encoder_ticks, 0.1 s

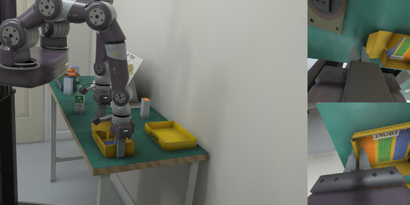R joints 6 49 32 86 0 11 -33, 437 -227 815, 2 0 -100, -46 89 -1, 10. L joints -37 59 -4 123 14 1 50, 326 -13 857, 1 -1 -100, 46 -89 1, 13. Torso joints 782. Base. Camera 539 -1290 1367, 0 95 -31, 99 3 10
2113,2610,2417,3028,2043,2169,1674,10,1628,2715,2006,3446,2209,2064,2617,13,782,0,0,2048

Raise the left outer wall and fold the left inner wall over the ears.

2111,2619,2416,3021,2040,2169,1681,8,1623,2730,1981,3452,2008,2071,2820,13,781,0,0,2048
